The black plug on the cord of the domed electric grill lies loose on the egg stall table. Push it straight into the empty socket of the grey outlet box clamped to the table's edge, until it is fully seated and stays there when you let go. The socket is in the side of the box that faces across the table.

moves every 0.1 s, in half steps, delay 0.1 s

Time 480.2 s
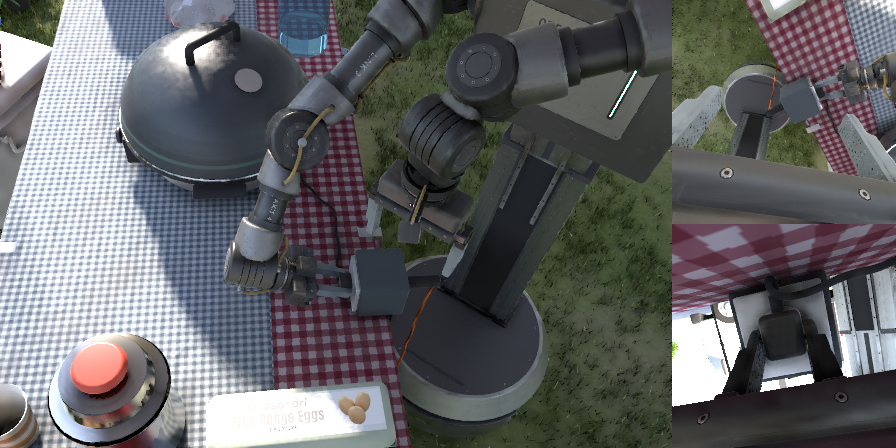C553 R530766417593536509490500600035e502687440 L542675375501600500417501556110e607581383

hold
R508494501500500502500
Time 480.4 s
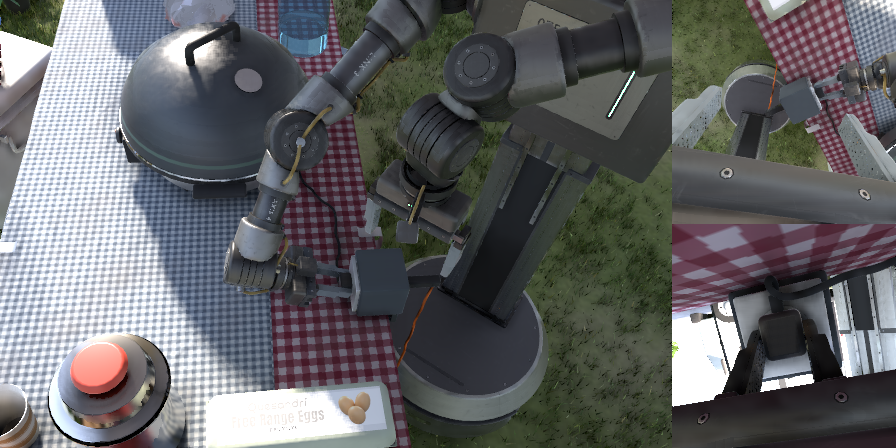C553 R530766417593536509490500600035e502687440 L541675375501600500417501556110e607581383

hold
hold
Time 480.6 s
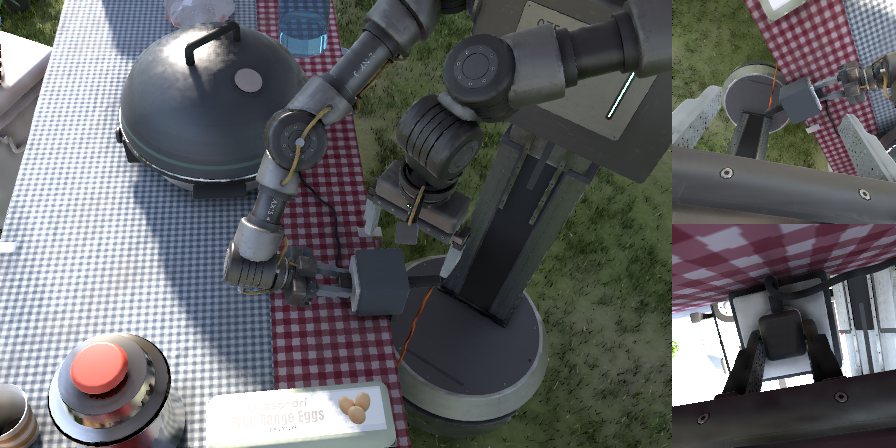C553 R530766417592537509490500600035e502687440 L543675375500600500417500556110e607581383

hold
R512496500
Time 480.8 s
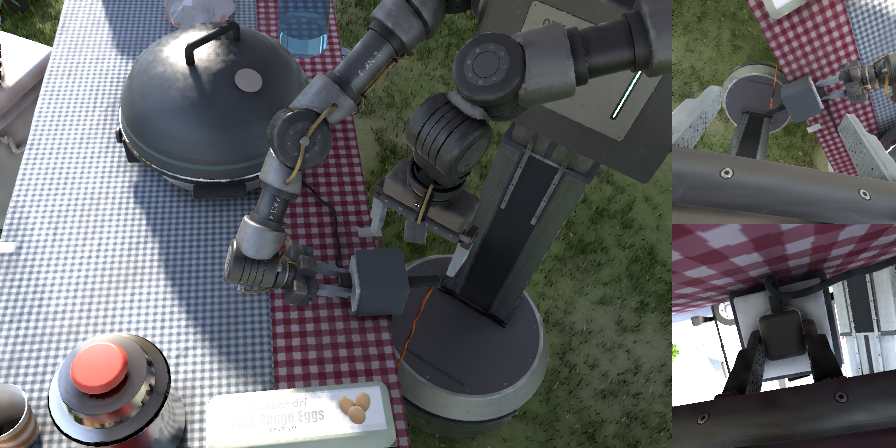C553 R530766417592538509490500600035e502687440 L544674375500600500417500556110e607581383

R510496500502500498529 L500500502
hold
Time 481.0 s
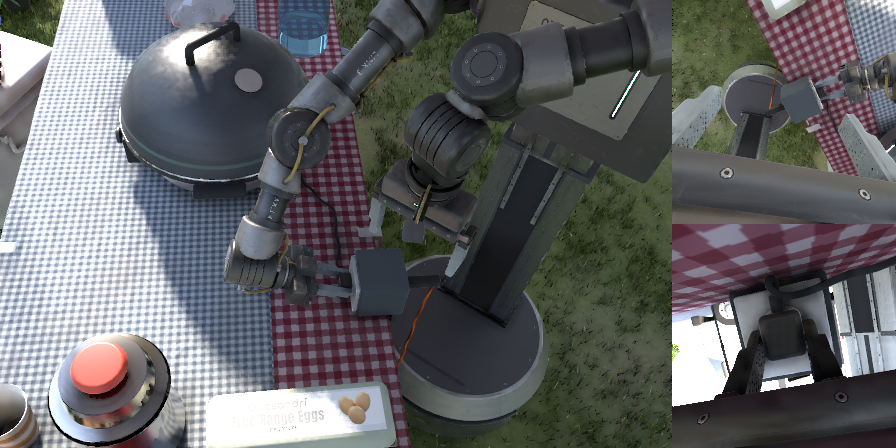C553 R530766417592538509490500600035e502687440 L543674376500600500417500556110e607581383

R510496500
hold
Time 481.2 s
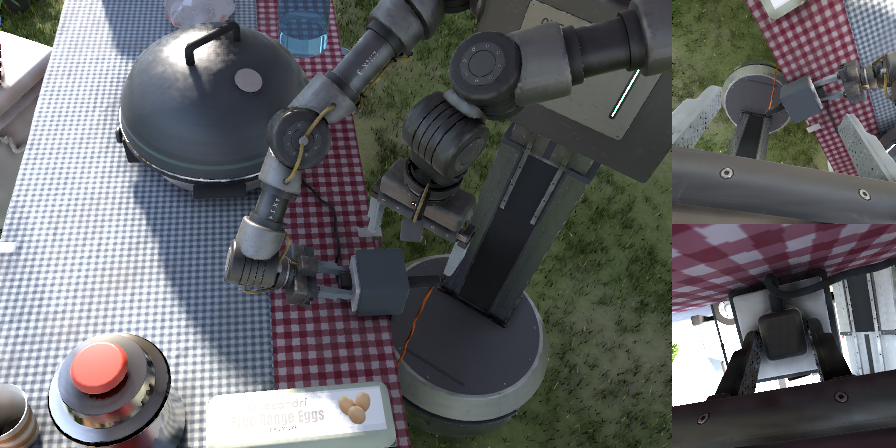C553 R530765416592537509490500600057e502687440 L543674375500600500417500556110e607581383

hold
R499492506500500498500
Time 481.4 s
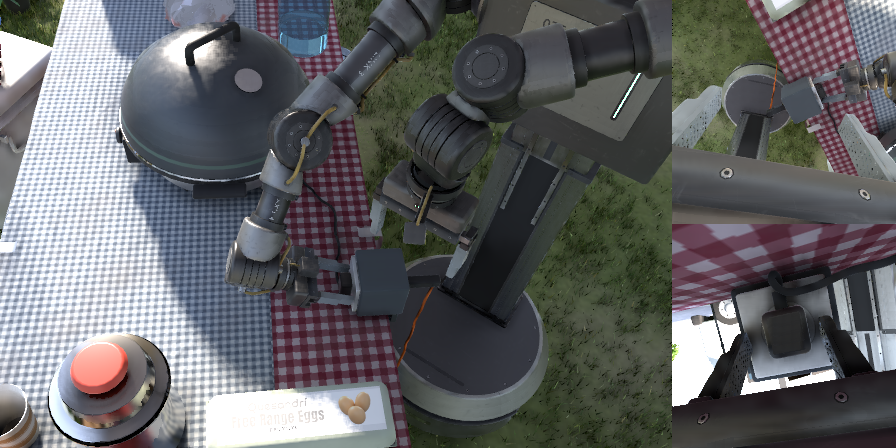C553 R530765416592537509490499600063e502687440 L543675375500600500417500556110e607581383

R493482505 L503498504
R482466501
